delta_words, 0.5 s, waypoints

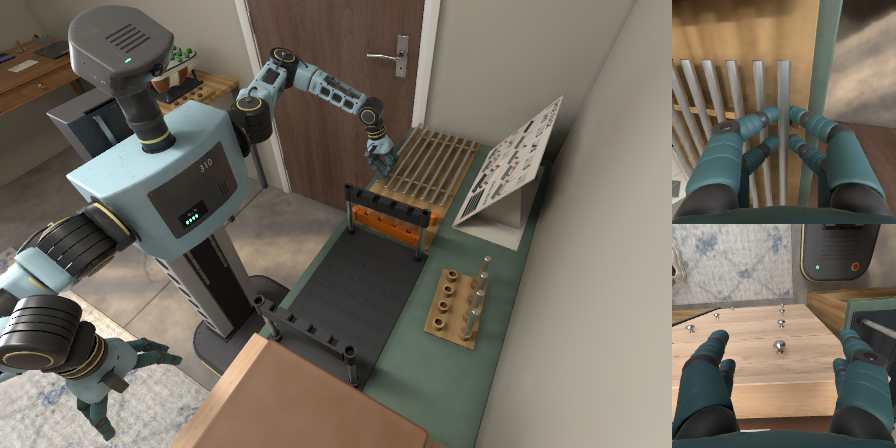R -375 580 169, 0 100 0, 55 0 83, 112, tips 19 -66 131, 19 66 131, -19 66 131, -19 -66 131. L 118 793 939, 22 97 -13, -83 26 49, 5, tips 19 10 130, 19 -11 131, -19 -11 131, -19 11 131. Base. Camera 835, -6 75 66, 100 7 0

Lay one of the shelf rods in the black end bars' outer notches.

R left 1 tipaway 0t500500500i500500500m500500500r500500500 L left 5 up 124 near 37 tipaway 0 close 5t500488494i500522489m500521489r500479489 B500500500
